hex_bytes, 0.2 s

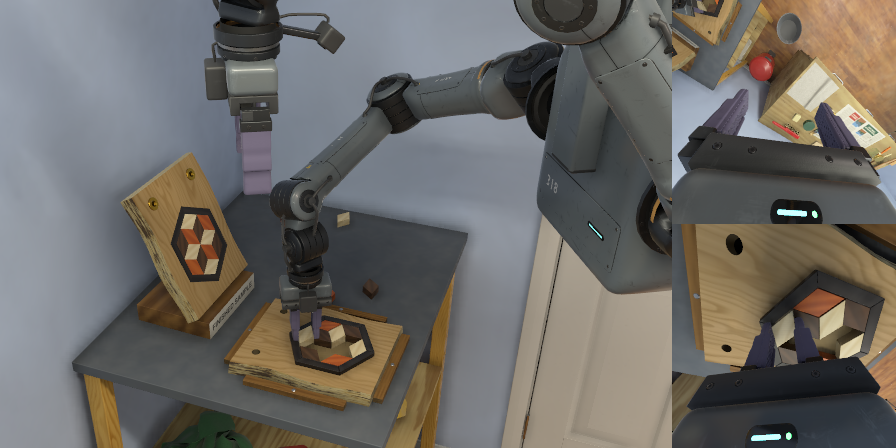R -41 946 1208, 0 100 0, 98 0 18, 30. L -84 367 768, 0 100 0, 18 0 -98, 94. Base. Camera 1839, 1 50 86, 100 -2 0

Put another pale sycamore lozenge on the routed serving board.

800800800800800800864800800800800800800000800800800
